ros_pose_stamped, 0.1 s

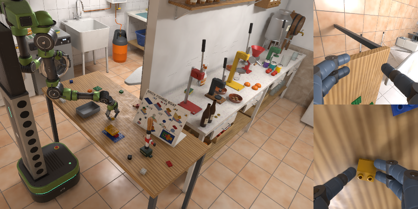R 431 -439 24, 0 0 -100, -98 19 0, 29, tips 0 -24 145, 12 22 147, -12 22 147. L 508 420 140, 62 -15 -77, 78 1 62, 51, tips 0 35 145, 12 -34 147, -12 -34 146. Base. Camera -485 -1644 1259, 63 52 -58, 69 -71 12
right_pose: {position: {x: 0.4311, y: -0.4392, z: 0.0238}, orientation: {x: -0.636, y: 0.772, z: 0.000, w: 0.002}}
right_gripper: {position: 0.0291}
right_thumb: {thumb_x: 0.0000, thumb_y: -0.0243, thumb_z: 0.1455}
right_index: {index_x: 0.0115, index_y: 0.0218, index_z: 0.1469}
right_middle: {middle_x: -0.0115, middle_y: 0.0220, middle_z: 0.1469}
left_pose: {position: {x: 0.5081, y: 0.4197, z: 0.1403}, orientation: {x: 0.680, y: 0.651, z: 0.184, w: 0.283}}
left_gripper: {position: 0.0513}
left_thumb: {thumb_x: 0.0000, thumb_y: 0.0345, thumb_z: 0.1455}
left_index: {index_x: 0.0115, index_y: -0.0340, index_z: 0.1470}
left_middle: {middle_x: -0.0115, middle_y: -0.0338, middle_z: 0.1464}
base: {forward: 0.0000, left: 0.0000, turn_left: 0.000}

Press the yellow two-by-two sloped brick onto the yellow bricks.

right_pose: {position: {x: 0.4310, y: -0.4410, z: 0.0382}, orientation: {x: -0.639, y: 0.769, z: 0.001, w: 0.001}}
right_gripper: {position: 0.0111}
right_thumb: {thumb_x: 0.0000, thumb_y: -0.0193, thumb_z: 0.1455}
right_index: {index_x: 0.0115, index_y: 0.0159, index_z: 0.1469}
right_middle: {middle_x: -0.0115, middle_y: 0.0160, middle_z: 0.1469}
left_pose: {position: {x: 0.5080, y: 0.4195, z: 0.1404}, orientation: {x: 0.680, y: 0.651, z: 0.183, w: 0.283}}
left_gripper: {position: 0.0512}
left_thumb: {thumb_x: 0.0000, thumb_y: 0.0341, thumb_z: 0.1455}
left_index: {index_x: 0.0115, index_y: -0.0340, index_z: 0.1472}
left_middle: {middle_x: -0.0115, middle_y: -0.0339, middle_z: 0.1464}
